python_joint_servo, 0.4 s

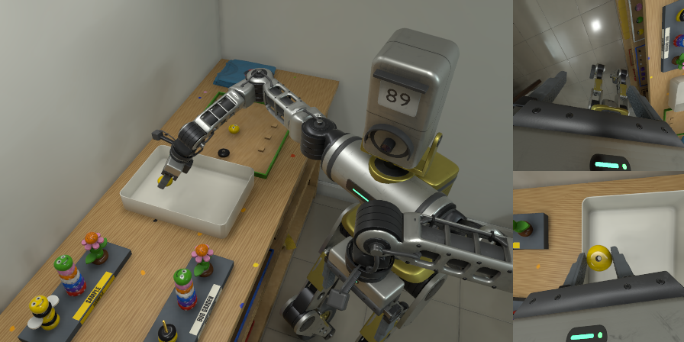R joints 88 101 -93 117 -120 72 67, 368 -533 145, 35 -36 -87, -72 -70 0, 44. L joints 152 40 -120 101 136 -97 52, 358 186 400, 0 0 -100, 0 -100 0, 110. Torso joints 357. Base. Camera 720 382 1069, -44 -58 -69, -80 61 1
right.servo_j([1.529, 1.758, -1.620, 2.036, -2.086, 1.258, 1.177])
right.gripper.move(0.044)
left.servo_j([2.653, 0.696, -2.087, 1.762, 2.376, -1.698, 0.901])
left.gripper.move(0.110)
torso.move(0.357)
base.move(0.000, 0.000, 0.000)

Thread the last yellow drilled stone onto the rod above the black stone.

right.servo_j([1.528, 1.465, -1.553, 2.040, -2.101, 1.448, 1.394])
right.gripper.move(0.036)
